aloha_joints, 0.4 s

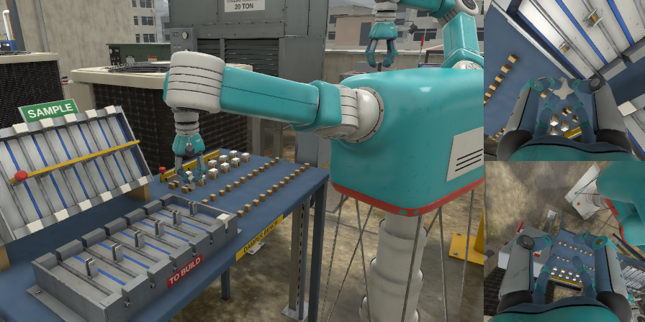R joints 134 74 -81 120 -40 97 166, 270 -197 396, 0 0 -100, 0 100 0, 40, tips 0 -27 123, 26 0 123, 0 26 123, -26 0 123. L joints 68 104 -75 117 -80 74 138, 354 474 126, 1 0 -100, -36 93 -1, 21, tips 0 16 121, 15 0 121, 0 -18 122, -14 0 120. Torso joints 442. Base. Camera -448 859 488, 77 -54 -34, -57 -82 -1
[1.183, 1.817, -1.312, 2.040, -1.393, 1.288, 2.415, 0.16, 0.000, 0.016, 0.121, 0.015, 0.000, 0.121, 0.000, -0.018, 0.122, -0.014, 0.000, 0.120, 2.336, 1.300, -1.420, 2.091, -0.706, 1.690, 2.898, 0.32, 0.000, -0.027, 0.123, 0.026, 0.000, 0.123, 0.000, 0.026, 0.123, -0.026, 0.000, 0.123, 0.442, 0.000, 0.000, 0.000]

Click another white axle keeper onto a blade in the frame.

[1.104, 2.149, -1.384, 2.263, -1.355, 1.144, 2.274, 0.04, 0.000, -0.017, 0.092, -0.026, 0.000, 0.077, 0.000, 0.026, 0.073, 0.025, 0.000, 0.080, 2.337, 1.300, -1.420, 2.089, -0.706, 1.691, 2.898, 0.32, 0.000, -0.027, 0.123, 0.027, 0.000, 0.123, 0.000, 0.027, 0.123, -0.027, 0.000, 0.123, 0.442, 0.000, 0.000, 0.000]
